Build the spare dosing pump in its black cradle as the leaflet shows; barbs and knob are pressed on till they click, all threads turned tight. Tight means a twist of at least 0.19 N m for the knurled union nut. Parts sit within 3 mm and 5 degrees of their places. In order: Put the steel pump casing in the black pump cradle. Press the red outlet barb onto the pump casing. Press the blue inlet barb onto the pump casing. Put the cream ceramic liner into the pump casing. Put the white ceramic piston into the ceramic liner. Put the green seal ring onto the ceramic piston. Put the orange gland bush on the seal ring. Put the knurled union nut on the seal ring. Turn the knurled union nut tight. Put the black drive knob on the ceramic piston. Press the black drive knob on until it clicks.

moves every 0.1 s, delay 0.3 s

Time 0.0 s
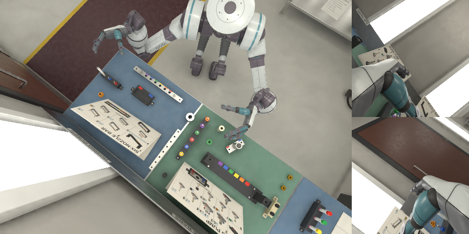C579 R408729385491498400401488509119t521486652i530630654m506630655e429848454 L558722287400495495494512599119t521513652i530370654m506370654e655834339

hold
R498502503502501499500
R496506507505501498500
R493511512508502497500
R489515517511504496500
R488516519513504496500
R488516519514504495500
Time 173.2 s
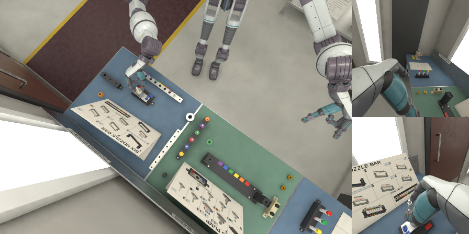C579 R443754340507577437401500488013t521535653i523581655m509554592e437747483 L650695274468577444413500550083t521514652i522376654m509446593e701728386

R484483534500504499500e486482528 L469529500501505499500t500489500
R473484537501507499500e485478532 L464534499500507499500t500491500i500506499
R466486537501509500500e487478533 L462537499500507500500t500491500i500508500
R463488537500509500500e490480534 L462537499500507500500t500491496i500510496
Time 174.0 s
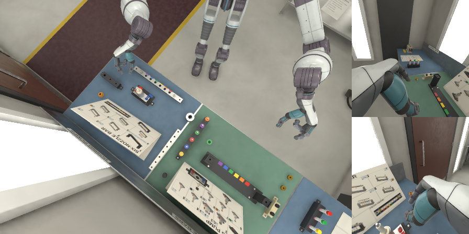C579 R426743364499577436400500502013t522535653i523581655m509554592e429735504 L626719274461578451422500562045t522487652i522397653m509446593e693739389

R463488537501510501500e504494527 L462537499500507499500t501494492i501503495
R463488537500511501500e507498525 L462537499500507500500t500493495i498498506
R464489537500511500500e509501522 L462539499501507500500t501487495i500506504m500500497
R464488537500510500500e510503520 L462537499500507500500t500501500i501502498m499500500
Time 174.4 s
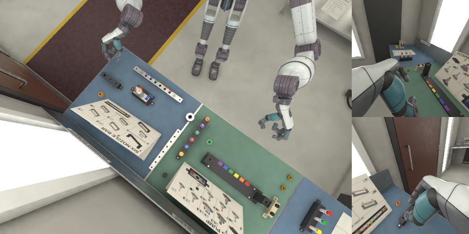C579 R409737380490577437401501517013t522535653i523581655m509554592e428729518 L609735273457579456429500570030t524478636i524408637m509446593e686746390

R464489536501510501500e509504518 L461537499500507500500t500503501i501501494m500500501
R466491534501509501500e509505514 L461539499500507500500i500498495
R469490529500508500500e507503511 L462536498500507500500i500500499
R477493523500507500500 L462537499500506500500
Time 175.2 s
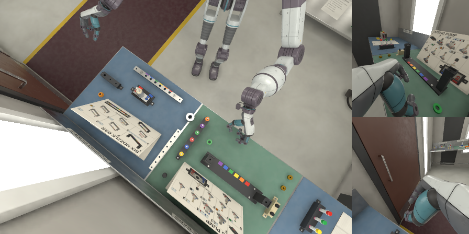C579 R381728407474577441409501541013t522535653i523581655m509554592e435731533 L575768273449579467445500583025t524474633i525410635m509446593e669757392

L485515500500503500500
L493508500
hold
L500500500
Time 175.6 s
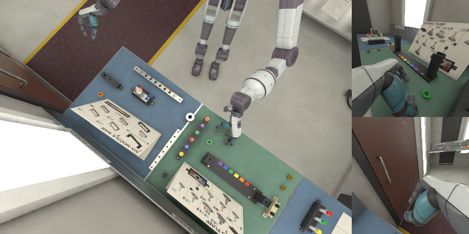C579 R380727408473576441409500542013t522535653i523581655m509554592e436731534 L563780272448580471452500588025t524474633i525411635m509446593e661759391

hold
hold
hold
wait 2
L500500499
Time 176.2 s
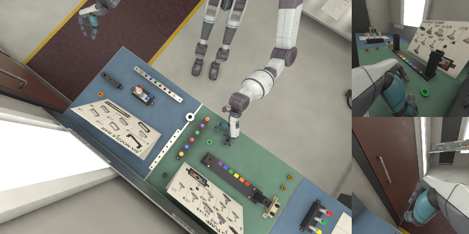C579 R380728408473576441409500542013t522535653i523581655m509554592e436731534 L561781272447580472452500588025t524474633i525411635m509446593e660760391

L499500499
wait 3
L494504497
L487509494
L481512491
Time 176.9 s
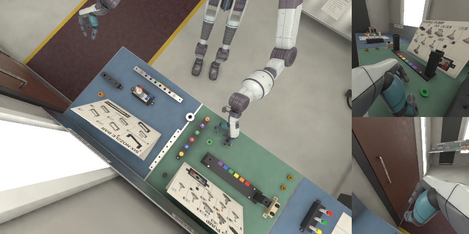C579 R380728408473576441409500542013t522535653i523581655m509554592e436731534 L561781272447580472452500588025t524474633i525411635m509446593e659760391

L479512490
L479511491
L482510492
L486507493e487498494
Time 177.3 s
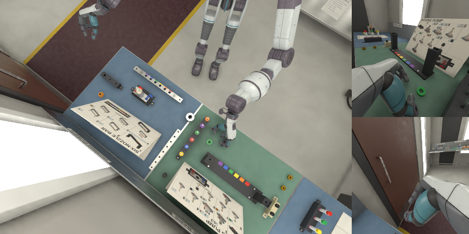C579 R380728408473576442409500542013t522535653i523581655m509554592e436731534 L557784270447580472452499588025t524474633i525411635m509446593e654760390

L488505494499500500500
L494503496
hold
hold
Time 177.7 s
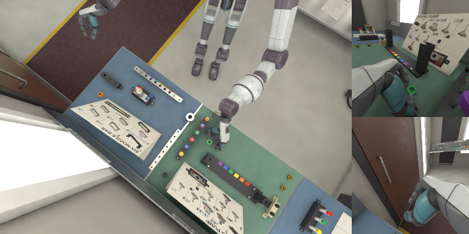C579 R380728408473576442409500542013t522535653i523581655m509554592e435731534 L548788266447580472452499588025t524474633i525411635m509446593e646760387

hold
hold
L500502500
L500504500
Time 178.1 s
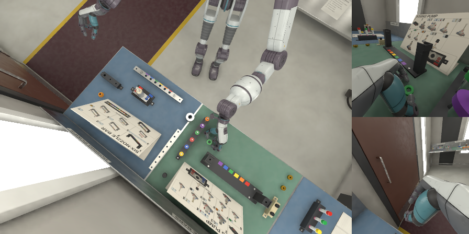C579 R380728408473576441409500542013t522535653i523581655m509554592e436731534 L547789265447580471452500588025t524474633i525411635m509446593e644760387

L500505500
L500504500
L500503500
L500504500
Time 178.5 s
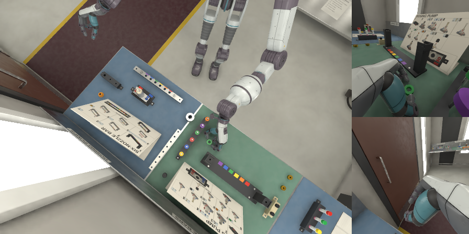C579 R380728408473576441409500542013t522535653i523581655m509554592e436731534 L547790265447580471452500588025t524474633i525411635m509446593e644760387

L500504500
L500500500i500499500
hold
hold
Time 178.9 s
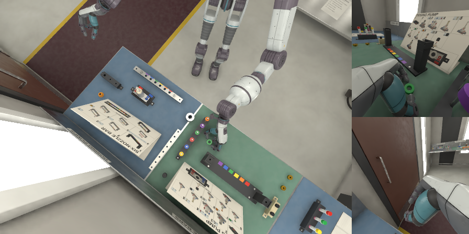C579 R380727408473576441409500542013t522535653i523581655m509554592e436731534 L547791265447580471452500588025t524474633i525411635m509446593e644760387

hold
hold
Lt499500500
hold
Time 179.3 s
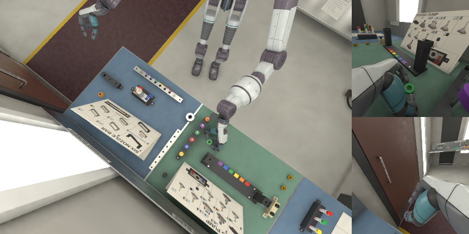C579 R380728408473576441409500542013t522535653i523581655m509554592e436731534 L547791265447580471452500588025t525474633i525410635m509446593e644760387

L500499500
L500498500t500498500i500501500
L500498500t500495500i500505500
hold
Lt500496500i500505500
Li501505500
Li501505500
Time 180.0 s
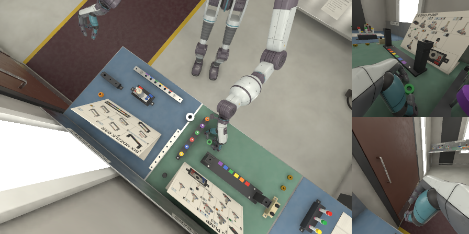C579 R380728408473576441409500542013t522535653i523581655m509554592e436731534 L547791265447580471452500588023t524472633i525411635m509446593e644760387

Lt500498500i501505500
Lt500497500i500505500
Lt500501500i500501500
Lt500498499i500503499m500500499
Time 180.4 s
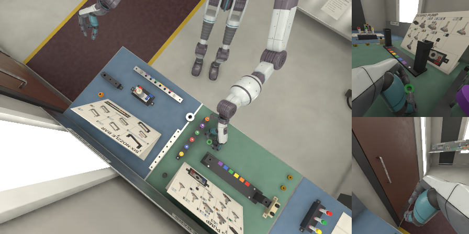C579 R380728408473576441409500542013t522535653i523581655m509554592e436731534 L547791265447580471452500588015t524468633i526418635m509446593e644760387

Lm500500496
Lt500496499i500504499
Lt500496498i501505498m500500496
Lt500496498m500500496
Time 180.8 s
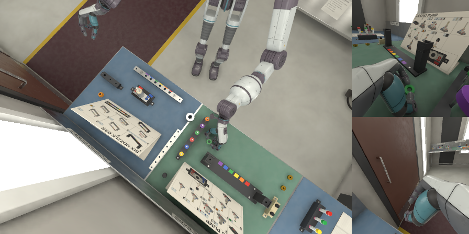C579 R380728408473576441409500542013t522535653i523581655m509554592e436731534 L547791265447580471452500588014t524468634i526420635m509446593e644760387

Lm500500496
L500499500m500500496
L499492500m500500496
L499481500500501500500m500500496
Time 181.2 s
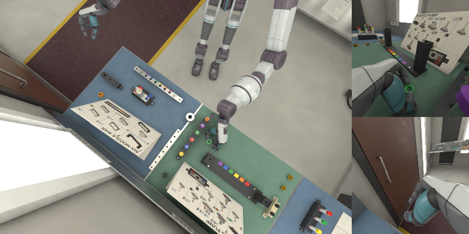C579 R380728408473576441409500542013t522535653i523581655m509554592e436731534 L547790265447580471452500588014t524467634i526420636m509446588e644760387

L498468500500502500500
L497459502500504500500m500499498e507488488
L496452502500505500500e508484484
L496449502501506500500m500499499e506483483
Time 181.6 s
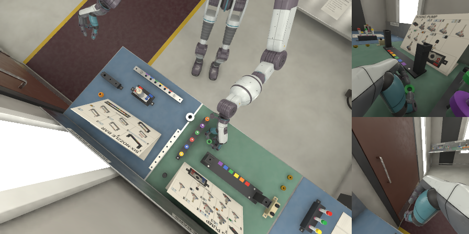C579 R380728408473576441409500542013t522535653i523581655m509554592e436731534 L547787265447580471453500588014t524467634i526420636m509446582e644760386

L492448505501506500500m500500499e503483483
L489449507500507500500t500496498
L481455512500507500500m500500499
L473462518501508500500t500495498i501506498
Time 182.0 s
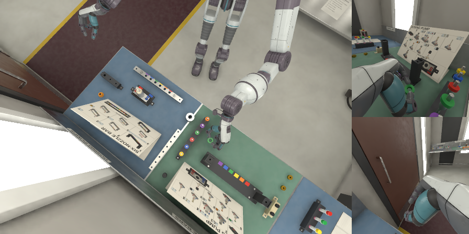C579 R380727408473576441409500542013t522535653i523581655m509554592e436731534 L545767266445580475459500591014t524467634i526420636m509445580e647754381

L465472524501508500500t500497498i501505498e485492490
L461482527500507500500t500496498e482496494
L458492529500506500500e478501498
L457497529500506500500e476503501
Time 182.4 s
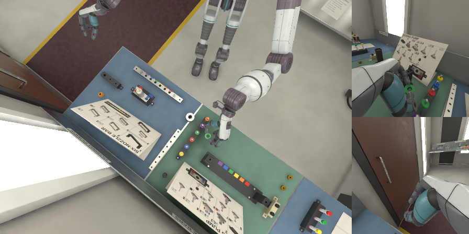C579 R380728408473576442409500542013t522535653i523581655m509554592e436731534 L537748272443580481468500595014t524467634i526420636m509444579e644748375

L456499530500506500500e475503502
L456500530500506500500e475502502
L457501530501506500500e474502502
L457501530501506500500e474502503
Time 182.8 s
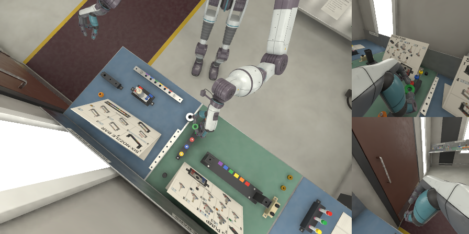C579 R380728408473576442409500542013t522535653i523581655m509554592e435731534 L519743284442580486477500597014t524466634i526420636m509444579e636748373

L457500529500506500500e473502504
L457500530500506501500e473501504
L457500530500506501500e472500504
L457500530500506500500e471499505
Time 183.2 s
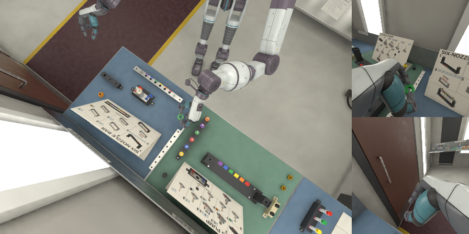C579 R380728408473576442409500542013t522535653i523581655m509554592e435731534 L500743297441580492486500599014t524466634i526420636m509444579e624749374

L457500530500506500500e470498505
L457501530500506500500e470498506
L457501530500506500500e470497506
L457499529500506500500e474490500
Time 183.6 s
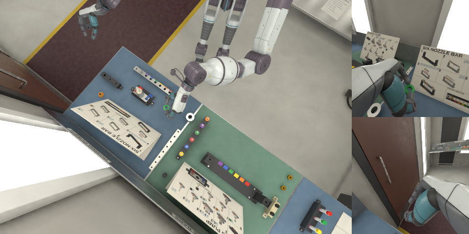C579 R380727408473576442409500542013t522535653i523581655m509554592e435731534 L481742310440580497495500600014t524466634i526420636m509444579e612749376

L460499528500505501500e482480489
L465499524500505501500e488474483
L474500518i501506497e492475482
L483500512501503500500t501495498i501507497e495479485
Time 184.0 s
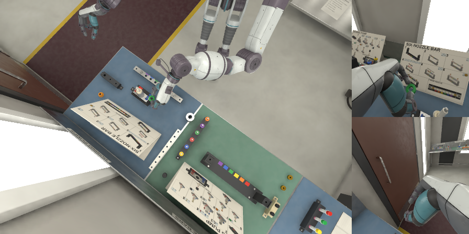C579 R380728408473576442409500542013t522535653i523581655m509554592e435731534 L462743323440580502504500600013t524466633i526420636m509444579e599746377

L491501506e498488491
L497499501t501493497i501508496e500495496
Lt500494498i501507497m500500499
Lt500497499i501505498
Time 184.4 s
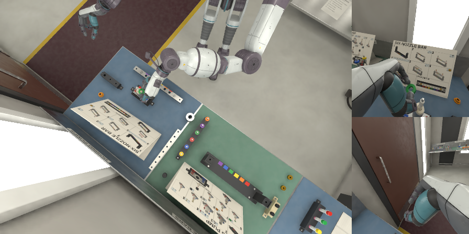C579 R380728408473577442409500542013t522535653i523581655m509554592e436731534 L450743332440580506509500600013t524466634i526420635m509444579e595736371

L500499500
Lm500500501
hold
L498500502499500498500i500504498e497493497
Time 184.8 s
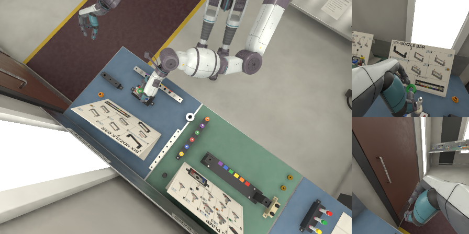C579 R380728408473576441409500542013t522535653i523581655m509554592e435731534 L449743332440580507510499599013t524466634i526421635m509444579e595735370

L496500504498500495500e493484492
L493499506498500491500t500497498e488473487
L491500508498500488500e482466486
L489499509497500486500i501505498e476459487
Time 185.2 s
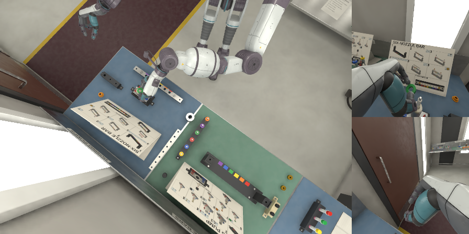C579 R380727408473576441409500542013t522535653i523581655m509554592e436731534 L449743333442581506510500599013t524466634i526421635m509444579e595734369

L489499510497500485500t500496498i501506498e473456490
L490499509497500486500t500495498m500500499e474458493
L493499507497500488500i501507497e477463495
L495503505498500491500t501493497i502508496e484474497
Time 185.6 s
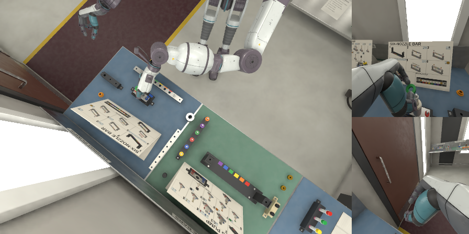C579 R380728408473576442409500542013t522535653i523581655m509554592e435731534 L446743336457590502510502599013t524466634i526420635m509444579e587721364

L497507502499500495500i502509496e491484499
L499511501t500494497i501508496e497492499
L500511500t500496498i500505498e500494498
L500512500t500497498i500504498e501496498
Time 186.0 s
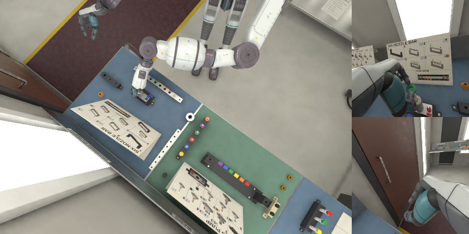C579 R380728408473576442409500542013t522535653i523581655m509554592e436731534 L443744339472596499511505599013t524466634i526421636m509444579e578705361

L500509499e501494498
L500505500m500500501e500496498
hold
hold
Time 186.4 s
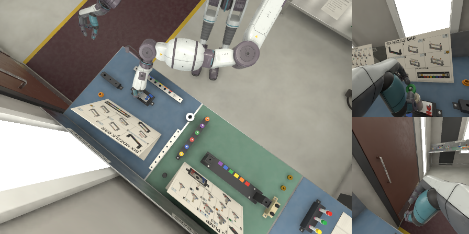C579 R380728408473576441409500542013t522535653i523581655m509554592e436731534 L443749339473596498511505599013t524466634i526420636m509444579e577703361

L500499499
hold
hold
hold
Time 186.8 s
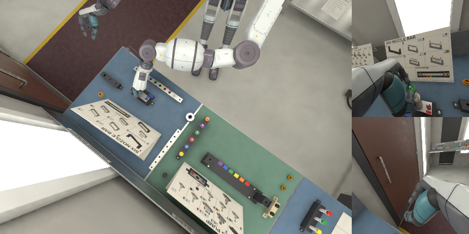C579 R380727408473576441409500542013t522535653i523581655m509554592e436731534 L443750339473596498511505599013t524466633i526420636m509444579e577702360

L500507500
L500515500
L500521500
L500521500t500498499i501504498
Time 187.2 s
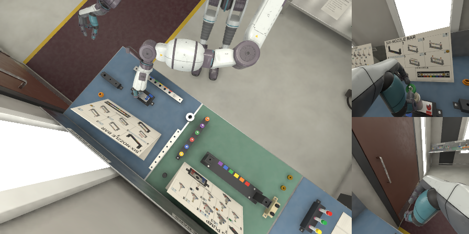C579 R380728408473576441409500542013t522535653i523581655m509554592e435731534 L443750339472596499511505599013t524466633i526420636m509444579e578702360

L500517500t500499500i500501500e500506503
L500512500t500501500i500499500e500502502
L500505500e500500501
Lt500501500i500498500e500502500
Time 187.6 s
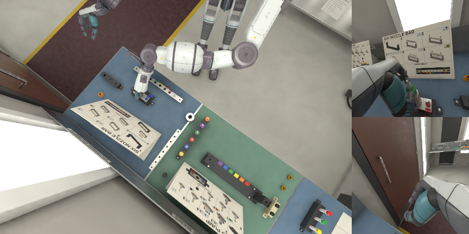C579 R380728408473576441409500542013t522535653i523581655m509554592e435731534 L443759339473596499511504599013t524466634i526420635m509444579e578706362

Lt500503500i499495500m500501504
Lt500507501i499493500m500501508
Li499493500m500502509
Lt500504500m500500507
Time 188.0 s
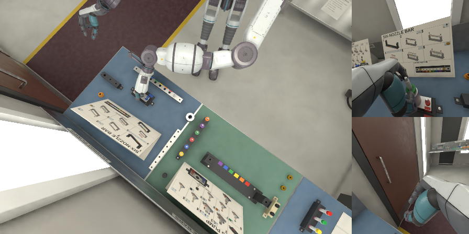C579 R380728408473576442409500542013t522535653i523581655m509554592e436731534 L443761339473596499511504599015t524467634i526419636m509444580e578707362

Lt500501499m500500505
Rt500496500i499504500 L504497499m500499504
Rt500493500i499507500 L512491499
L523485496500499500500
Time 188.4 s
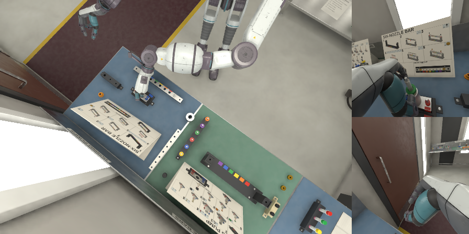C579 R380728408473576441409500542013t522535653i523581655m509554592e436731534 L443761339472596499511505599024t524474634i525411636m509446590e578707362

L534482494500498501500e531494484
L543482490500496502500e539495482
L548483487500494502500e543498483
L550486485500492502500e545500485
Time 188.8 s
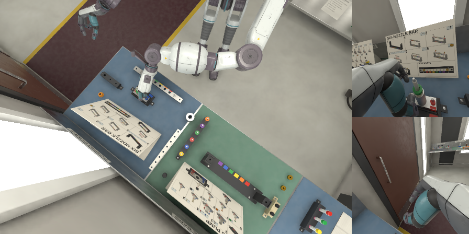C579 R380728408473576441409500542022t521528653i522588655m509554592e436731534 L450757338472596498509505599025t524473633i525411636m509445593e583706360

L551485484499492503500e545499488
L551485484499492503500e545498490
L551485485499492503500e544498492
L551486485499491503500e544499494
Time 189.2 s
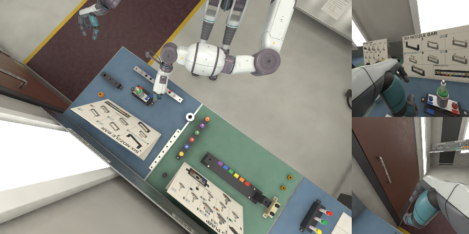C579 R380728408473576441409500542023t521528653i522588655m509554592e436731534 L470749332468595494500506600025t524473633i525411636m509445593e601705352

L550485484500491503500e544498495
L550486484500492502500e544497497
L551487485499492502500e544497499
L551485485499491503500e544495501
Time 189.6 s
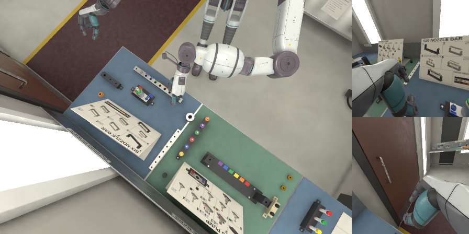C579 R380727408473576441409500542023t521528653i522588655m509554592e436731534 L492742325464593488487508599025t524473633i525411636m509445593e621704349

L551486485499491503500e544496502
L550485484499492503500e543495504
L550486484500492503500e543495506
L550485484499492503500e542494508
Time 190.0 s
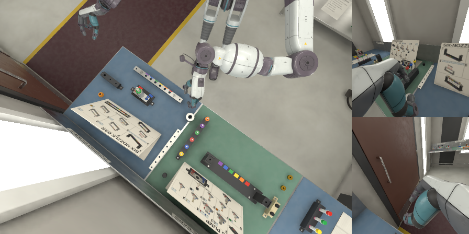C579 R380728408473576441409500542023t521528653i522588655m509554592e436731534 L514736319462591482474508596025t524473633i525411636m509445593e640703349

L550486485499491502500e541494509
L550486485499491502500e541493510
L550485485499492503500e541492512
R500504497 L550486485499492503500e541492513
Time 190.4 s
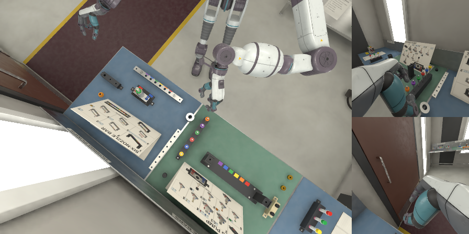C579 R380728408473576441409500542023t521528653i522588655m509554592e436731534 L536730312460588476462508592025t524473633i525411636m509445593e660701351

R500509490500499500500 L550484484499492503500e539491515
R499517482500497500500 L549485484499492503500e538491516
R498524475499496501500 L549485484499491503500e537489517
R498530470499495501500 L549486485499491503500
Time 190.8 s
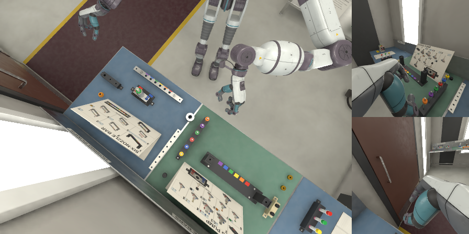C579 R380729407473576441409500542023t521528653i522588655m509554592e436731534 L558723305459586469451507587025t524473633i525411636m509445593e678698357

R498532466499495500500 L549484485499492503500
R498535464499495500500e494503481 L550486485499492503500e534490521
R498536463499494501500e495504480 L550486484499492503500e533488521
R499536464499494501500e498508479 L550485484499492503500e531488522
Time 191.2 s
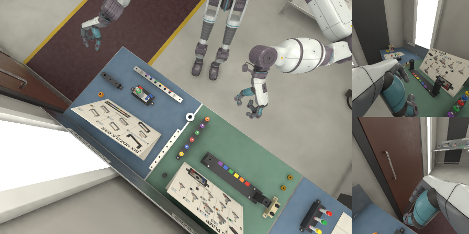C579 R379740396477576439407500536023t521528653i522588655m509554592e434731530 L579716298459583463440506580025t524473633i525411636m509445593e694694365

R499535464498495500500e501512477 L549485485499491504500e529489522
R499535463498495500500e503514475 L549485485498491504500e527489523
R498536463499494500500e504516473 L549485485499492503500e525489523
R499534465499494500500e506516474 L547486486499492503500e522489521
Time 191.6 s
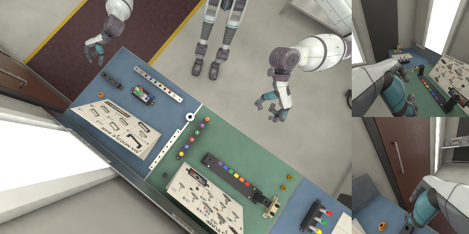C579 R379755380481575437404500528023t521528653i522588655m509554592e432734521 L601710291460581457431504572025t524473633i525411636m509445593e708689374

R499531469498495501500e507516476 L544487486499492503500e519490519
R499524475498496501500e506513480 L536489489499494502500
R499517482 L526492492499496501500
R500510489499498500500 L516494496499497501500
